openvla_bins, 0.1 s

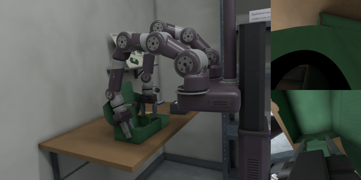R 81 145 1287, 7 98 16, -83 -3 56, 67. L -23 222 1098, 39 92 -3, 55 -20 81, 28. Base. Camera 433, -8 -98 -16

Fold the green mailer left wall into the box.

128 128 128 128 128 128 184 128 129 126 122 130 123 48 128 128 128
